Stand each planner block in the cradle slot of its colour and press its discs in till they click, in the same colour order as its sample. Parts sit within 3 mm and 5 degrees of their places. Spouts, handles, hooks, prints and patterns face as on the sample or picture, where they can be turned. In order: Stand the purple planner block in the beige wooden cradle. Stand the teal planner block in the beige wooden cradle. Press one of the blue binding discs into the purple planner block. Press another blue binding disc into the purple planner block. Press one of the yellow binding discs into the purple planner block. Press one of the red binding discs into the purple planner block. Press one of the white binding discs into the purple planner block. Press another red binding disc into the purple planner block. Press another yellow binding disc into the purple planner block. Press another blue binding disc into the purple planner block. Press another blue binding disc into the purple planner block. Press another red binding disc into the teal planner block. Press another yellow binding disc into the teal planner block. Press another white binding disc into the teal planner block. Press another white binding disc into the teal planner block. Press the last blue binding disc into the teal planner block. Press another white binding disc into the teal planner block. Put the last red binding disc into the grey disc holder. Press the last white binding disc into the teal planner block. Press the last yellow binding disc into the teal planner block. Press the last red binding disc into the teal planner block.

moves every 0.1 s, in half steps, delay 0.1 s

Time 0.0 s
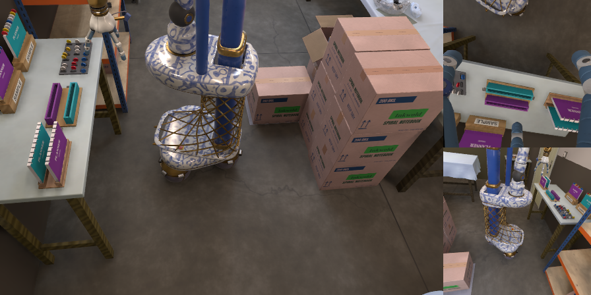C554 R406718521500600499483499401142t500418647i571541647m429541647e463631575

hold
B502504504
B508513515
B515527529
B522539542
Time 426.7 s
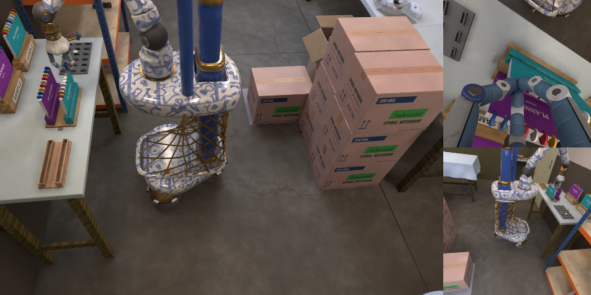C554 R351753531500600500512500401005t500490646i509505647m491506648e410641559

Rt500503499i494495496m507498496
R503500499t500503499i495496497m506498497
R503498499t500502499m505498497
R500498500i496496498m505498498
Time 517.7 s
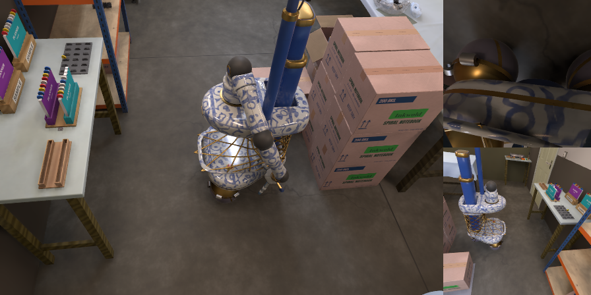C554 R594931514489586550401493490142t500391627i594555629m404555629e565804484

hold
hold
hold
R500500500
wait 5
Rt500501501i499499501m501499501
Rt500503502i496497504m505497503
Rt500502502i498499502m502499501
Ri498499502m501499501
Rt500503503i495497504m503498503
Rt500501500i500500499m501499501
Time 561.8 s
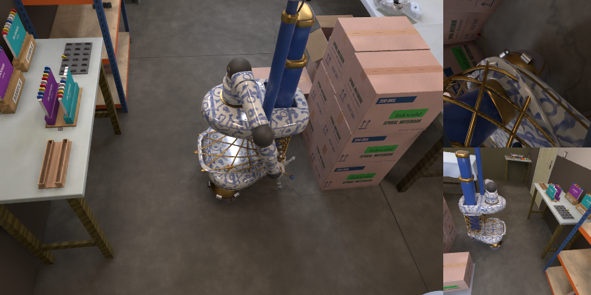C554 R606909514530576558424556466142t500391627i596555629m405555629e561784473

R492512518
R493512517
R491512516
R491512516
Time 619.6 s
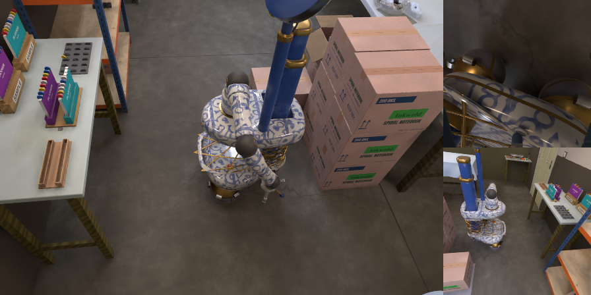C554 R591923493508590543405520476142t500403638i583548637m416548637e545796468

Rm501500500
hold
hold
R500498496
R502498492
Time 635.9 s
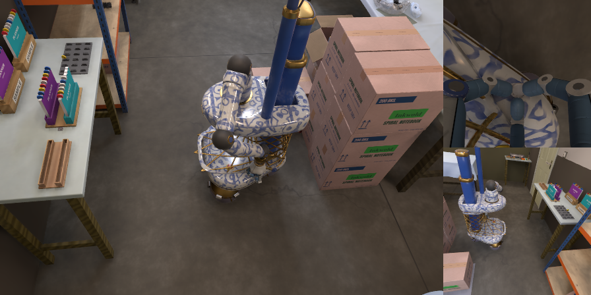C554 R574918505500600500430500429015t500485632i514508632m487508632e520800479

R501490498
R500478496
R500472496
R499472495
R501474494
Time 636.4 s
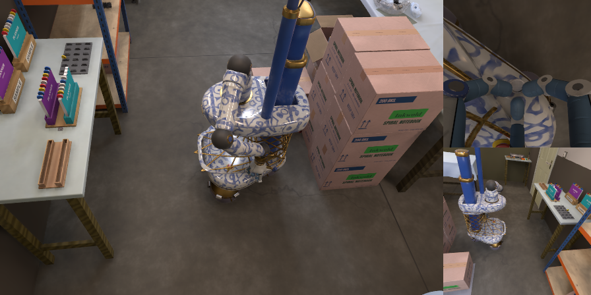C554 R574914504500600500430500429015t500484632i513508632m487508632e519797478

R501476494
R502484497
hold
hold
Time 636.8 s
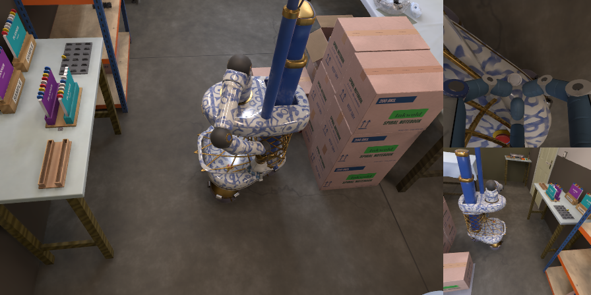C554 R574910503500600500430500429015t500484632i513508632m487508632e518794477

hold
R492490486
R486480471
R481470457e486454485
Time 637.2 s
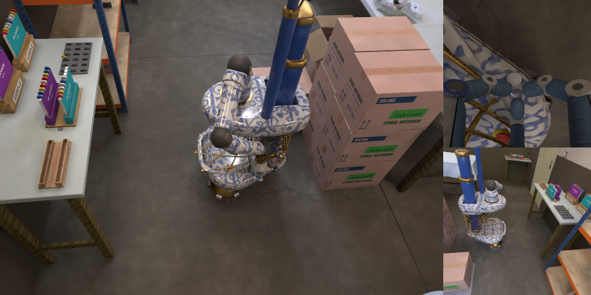C554 R573909502500600500430500429015t500484632i513508632m487508632e517793476

R476464449e485442482
R474460446e479436484
R473460443502500501500e479440488
R472460445
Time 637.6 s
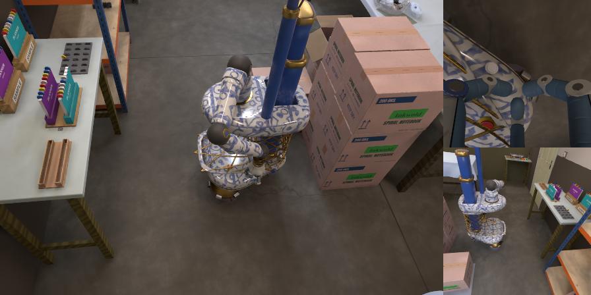C554 R569902492500600499430500429015t500484632i513508632m487508632e514782473

R471460446
R465460452
R457458459
R444458468500494500500
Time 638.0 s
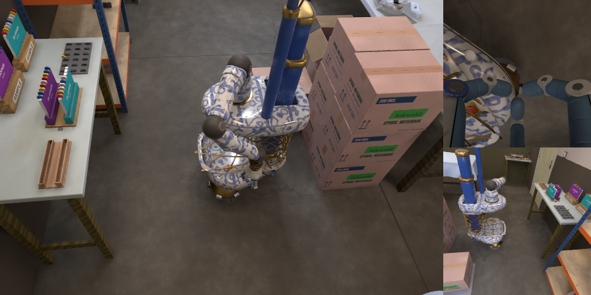C554 R563894481500600500430500429015t500484632i513508632m487508632e509770472

R432458477500490500500
R416456489502486501500e457428519
R402454502502484501500e453418526
R398454509502482501500
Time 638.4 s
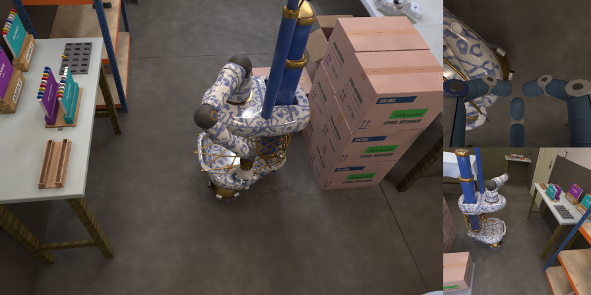C554 R549885476500600500434500425015t500484632i513508632m487508632e500757475

R397454510502484501500
R397456510502484501500
R397456510502484501500e475420539
R398456513502484501500e485422538
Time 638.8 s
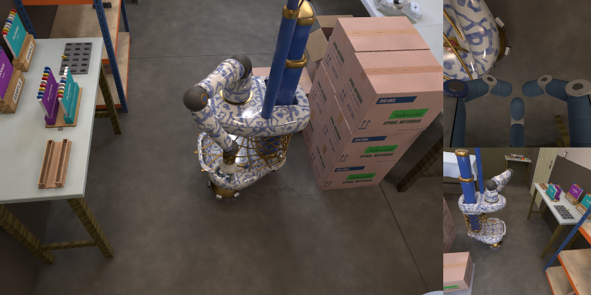C554 R527875478500600500444500417015t500484632i513508632m487508632e489740483

R399456520502482501500e492424539
R400460530500482500500e494434538
R404462539500480500500e497442537
R408466548502478501500e488450541
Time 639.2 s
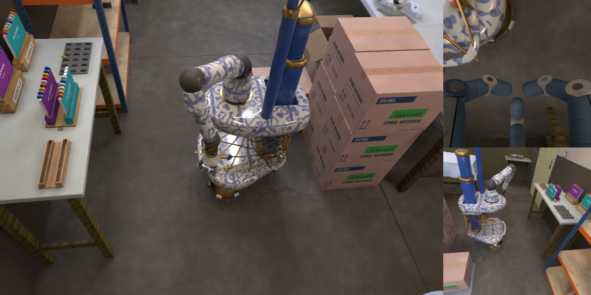C554 R506866482500600500455500411015t500484632i513508632m487508632e486725492

R411470559502476501500e483460546
R418474571502472501500e476468551
R425478579502470501500e465474561
R431484587502472501500
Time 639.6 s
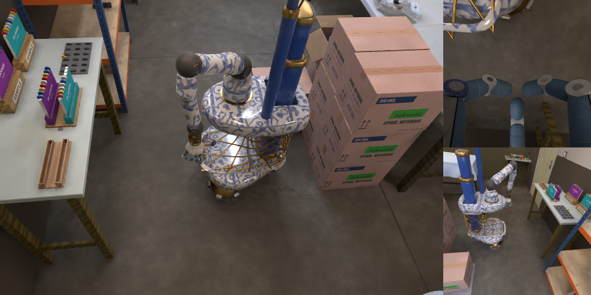C554 R488860494500600500472500404015t500484632i513508632m487508632e482716502

R439488594502472501500
R443490596502472501500
R447490596502472501500
R449490593503474499500e472490585
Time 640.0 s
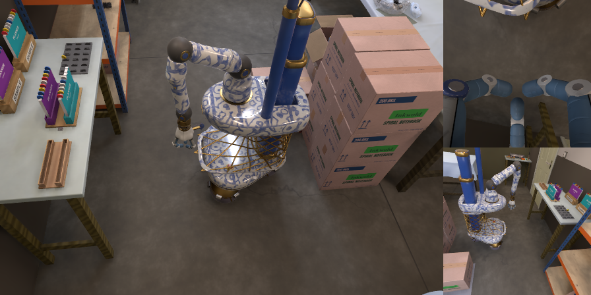C554 R474857513500600500492500400015t500484632i513508632m487508632e473713519

R451492585500476500500e480492576
R462494566500480500500e488494553
R476496546502486501500e493496533
R489498524e498498515
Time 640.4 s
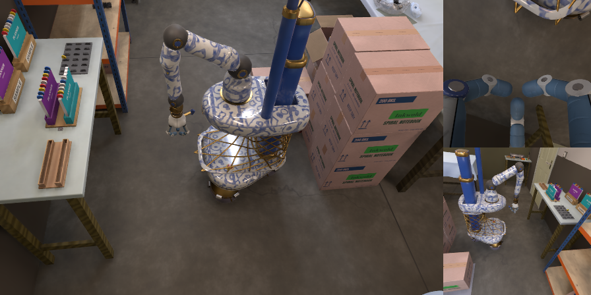C554 R464855530500600500509500400015t500484632i513508632m487508632e468711535

Re501500503
R500500500
hold
B501501500
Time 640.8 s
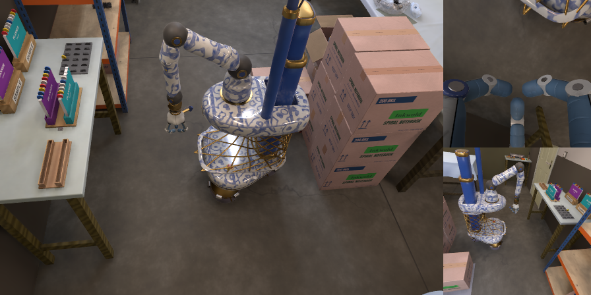C554 R463855533499600500512500401015t500484632i513508632m487508632e468711537

B504509500
B511522500
B518536500
B521542500
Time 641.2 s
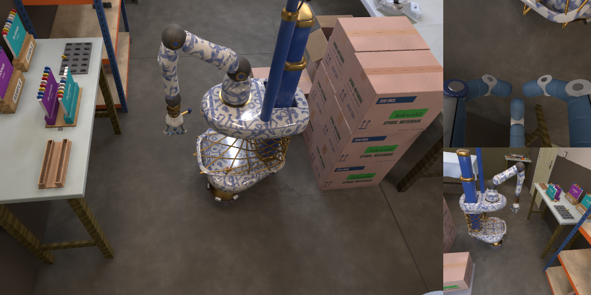C554 R461855527499600500512500401015t500484632i513508632m487508632e467711533

B519540500
B514529500
B507513500
B502502502
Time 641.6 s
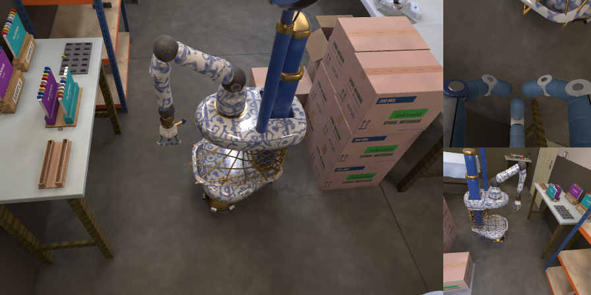C554 R455855511499600501512501401015t500484632i513508632m487508632e461711516

B499499505
B499500509
B500500513
B500500517
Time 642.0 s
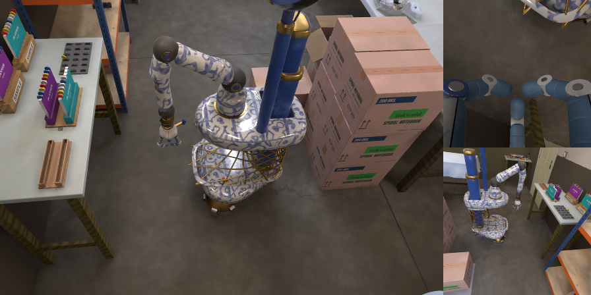C554 R456855510499600500514501401015t500484632i513508632m487508632e461711514

B500500521
R500498500 B500500525
B500500529
B500500532
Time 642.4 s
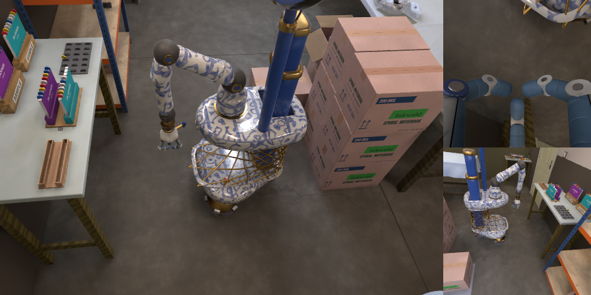C554 R457855504499600500520500402015t500484632i513508632m487508632e462711509

B500500536
B500500539
B500500543
B500500546
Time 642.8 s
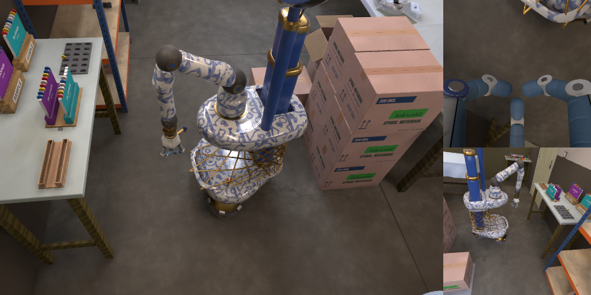C554 R461855495499600500530501405015t500484632i513508632m487508632e465711501

B500500550
B500500553
B500500556
B500500559
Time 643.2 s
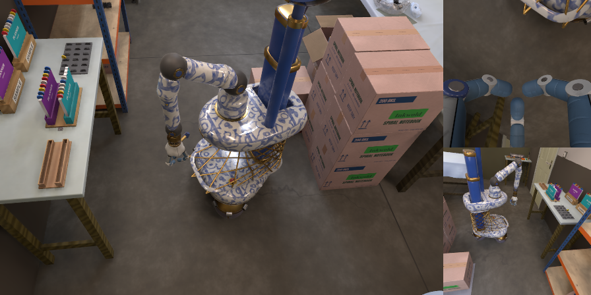C554 R467855483499600500544501410015t500484632i513508632m487508632e470711490

B500500562
B500500565
B500500567
B500500570
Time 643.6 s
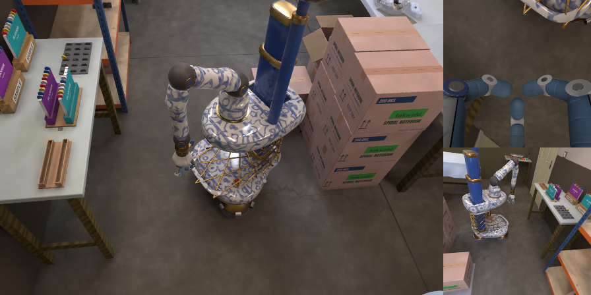C554 R477855470499600500560501420015t500484632i513508632m487508632e479711478

B500500573
B500500576
B500500577
B500500579
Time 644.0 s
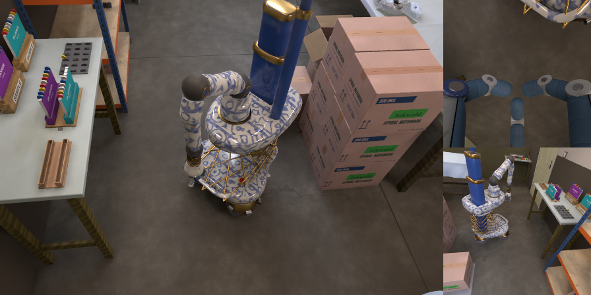C554 R492855457499600500575501434015t500484632i513508632m487508632e491711465

B500500581
B500500583
B500500585
B500500586
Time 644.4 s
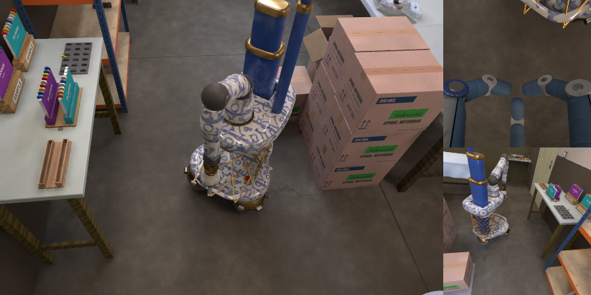C554 R511855447499600500589501454015t500484632i513508632m487508632e508711455

B500500588
B500500589
B500500590
B500500590
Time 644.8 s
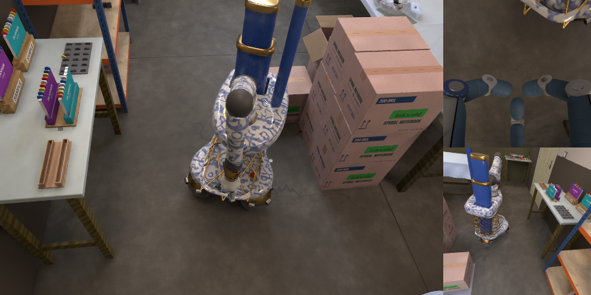C554 R533855442499600500598501478015t500484632i513508632m487508632e529711448

B500500591
B500500591
B500500592
B500500592
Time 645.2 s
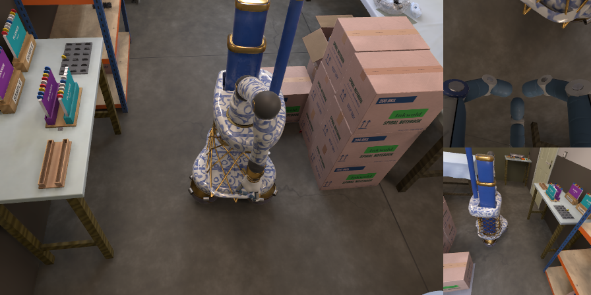C554 R557855442499600499600501504015t500484632i513508632m487508632e551711447

B500500593
B500500593
B500500592
B500500591
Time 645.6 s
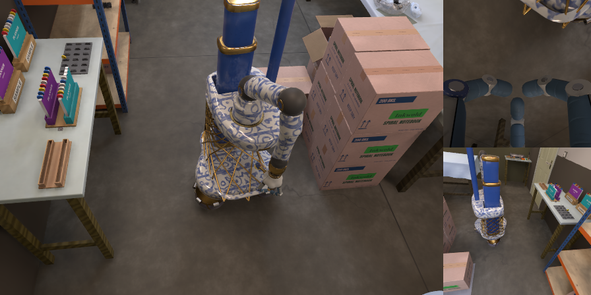C554 R581855449500600499595501531015t500484632i513508632m487508632e573711452

B500500590
B500500589
B500500589
B500500587
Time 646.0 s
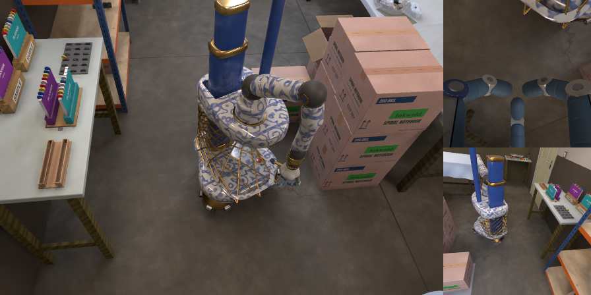C554 R601855461500600499584501554015t500484632i513508632m487508632e593711463

B500500586
B500500584
B500500583
B500500581
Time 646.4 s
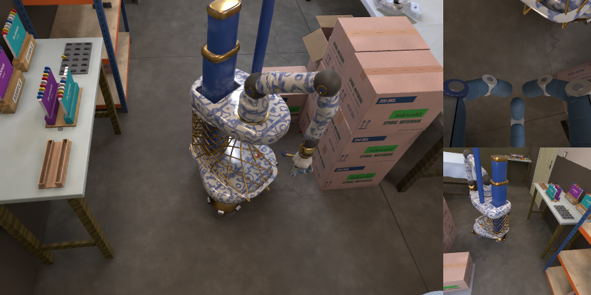C554 R616855477500600499568501573015t500484632i513508632m487508632e609711477

B500500579
B500500577
B500500575
B500500573
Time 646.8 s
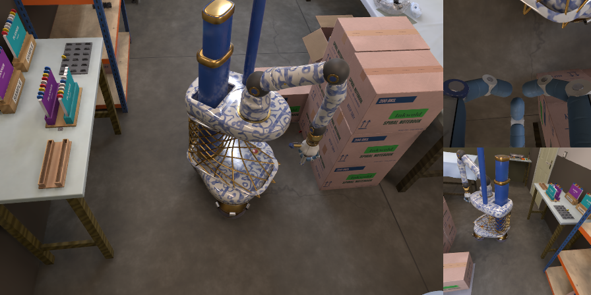C554 R627855495500600499550501587015t500484632i513508632m487508632e619711494

B500500570
B500500568
B500500565
B500500562
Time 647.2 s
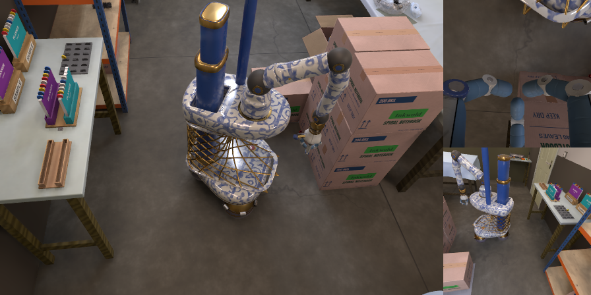C554 R633855513500600499531501595015t500484632i513508632m487508632e626711510

B500500559
B500500556
B500500552
B500500549
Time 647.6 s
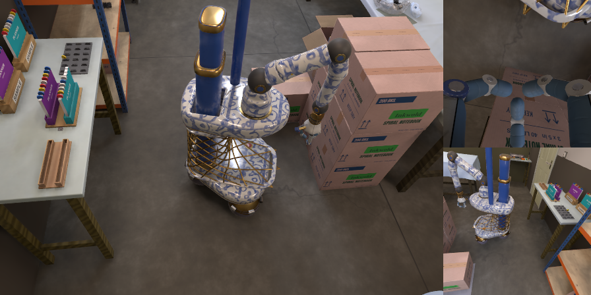C554 R634855528500600499515501599015t500484632i513508632m487508632e628711524

B500500546
B500500543
B500500539
B500500535
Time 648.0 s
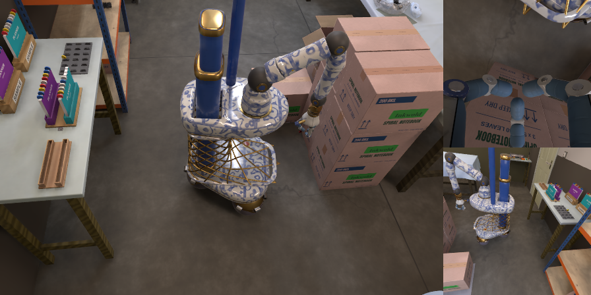C554 R634855540501600499502501600015t500484632i513508632m487508632e628711536

B500500532
B500500528
B500500524
B500500521
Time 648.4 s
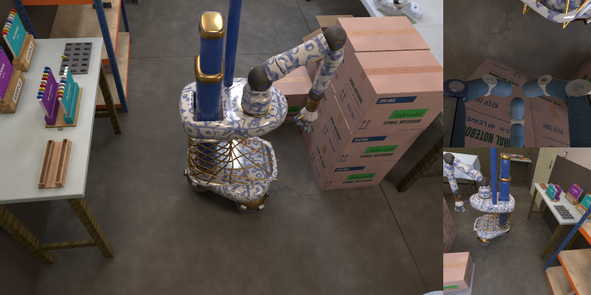C554 R633855548501600499493501600015t500484632i513508632m487508632e628711544

B500500517
B500500513
B500500508
B500500505
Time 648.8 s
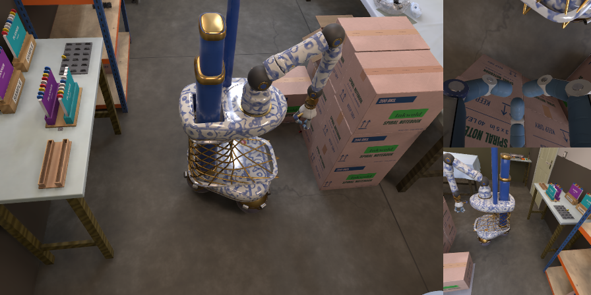C554 R632855552501600500488501599015t500484632i513508632m487508632e627711548

hold
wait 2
Rt500498502i502501502m498501502
Rt500485511i513507511m487507511
Rt500463517i533519517m467519517
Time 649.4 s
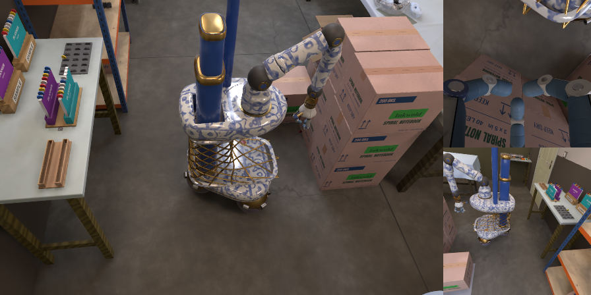C554 R632855552501600500487501599017t500483633i514509633m486509633e627711549

Rt500449513i549528513m451528513
Rt500454504i545526503m455526503
Rt500468497
Rt500484497
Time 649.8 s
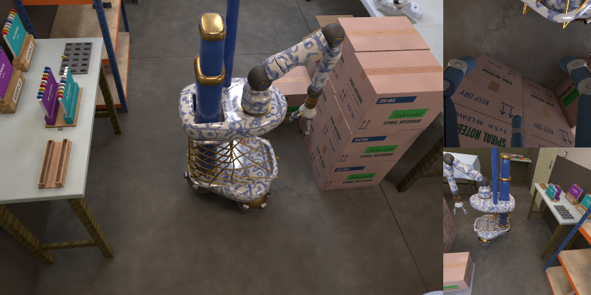C554 R632855552501600500487501599130t500429649i564537649m436537649e627711549

hold
hold
R499502518t500507500i497498500m503498500
R499506538t500514500i492495500m508495500
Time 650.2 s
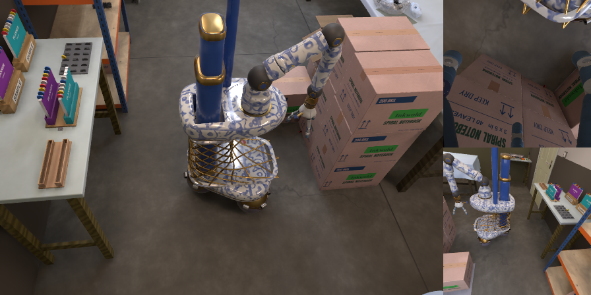C554 R632855553501600500488501599142t500418647i570541647m429541647e627711549

R498510564i490494500m510494500
R498514584t500509500i491494500m510494500
R496516599t500505500i491494500m510494500
R497516606t500504500i490494500m510494500
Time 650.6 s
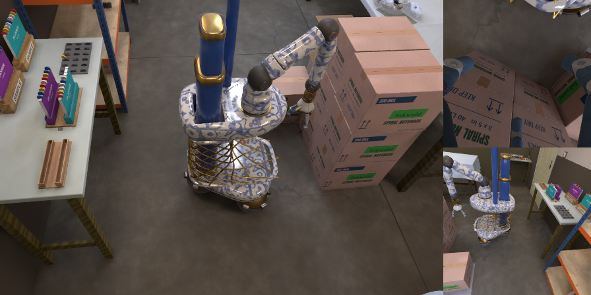C554 R632857567500600499487501599119t500433647i559534647m441534647e624713561

R497518609t500504500i490495500m510494500
R500520608501500498500t500506500i490495500m510494500e442530601
R507520605502500497500t500507500i490495500m510494500e445534584
R511522598503498490500t500508500i490494500m510494500
